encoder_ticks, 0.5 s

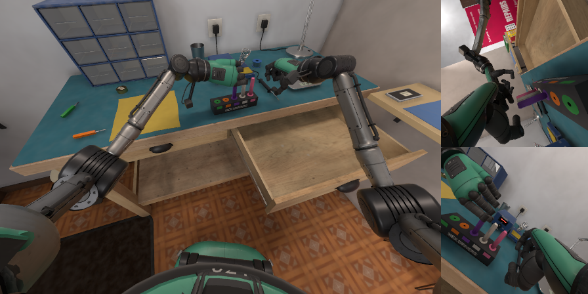R joints 49 24 -21 91 45 -60 -7, 673 -128 979, 36 22 -91, 78 46 42, 16, tips 18 25 107, 17 68 108, 6 43 74, -10 40 66, -21 39 59. L joints 57 19 -34 80 83 -50 -116, 679 -1 1003, 85 -37 -36, 39 92 -3, 15, tips 17 -26 106, 17 -68 108, 6 -44 74, -9 -41 66, -21 -39 60. Torso joints 230. Base. Head 5 44. Camera 141 7 1274, 61 6 -79, 9 -100 -1
2611,2316,1812,3079,2563,1370,1963,16,18,25,107,17,68,108,6,43,74,-10,40,66,-21,39,59,2692,2269,1666,2956,2995,1478,724,15,17,-26,106,17,-68,108,6,-44,74,-9,-41,66,-21,-39,60,230,0,0,2048,2105,2549

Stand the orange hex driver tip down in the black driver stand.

2611,2317,1812,3079,2564,1370,1963,16,18,25,107,17,68,108,6,43,74,-10,40,66,-21,39,59,2675,2408,1666,3168,2776,1425,1175,16,17,-25,106,17,-69,108,6,-44,74,-9,-41,66,-21,-39,60,230,0,0,2048,2105,2549
